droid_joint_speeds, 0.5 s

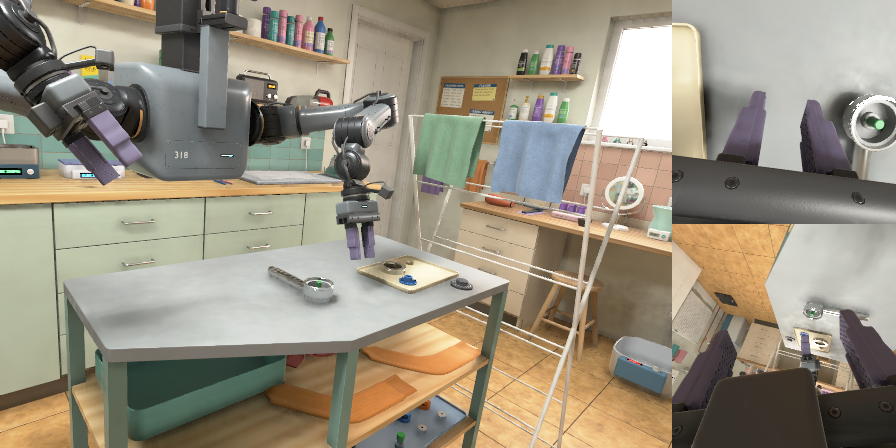R joints 43 99 -18 123 -67 32 -138, 410 -359 288, 38 51 -77, -91 8 -40, 94. L joints 107 37 -110 114 -66 -9 -26, 511 148 95, 34 -7 -94, -20 -98 0, 33. Torso joints 604. Base. Camera 1055 -629 380, -62 75 -23, 76 65 10

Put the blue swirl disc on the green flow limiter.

[0.00, 0.00, -0.01, 0.00, 0.00, 0.00, 0.00, 0.00, 0.04, 0.40, -0.11, -0.17, -0.01, 0.02, -0.15, 0.53, 0.001, 0.000, 0.000, 0.000]
